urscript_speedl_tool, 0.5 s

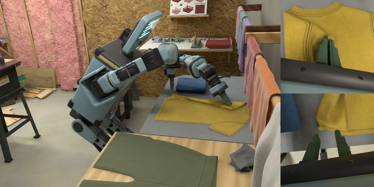R 157 596 1559, 0 100 0, -17 0 -99, 33. L 442 632 1337, 50 78 -39, -62 0 -79, 2. Base. Camera 1512, -3 38 93, 100 7 0

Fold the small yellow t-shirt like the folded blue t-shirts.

speedl(in_tool([-0.002, 0.000, 0.000, -0.02, -0.01, 0.18]), a=5) # right
rq_move(179) # right
speedl(in_tool([0.000, 0.000, 0.000, 0.00, 0.00, 0.00]), a=5) # left
rq_move(243) # left
set_base([0.000, 0.000, 0.000])
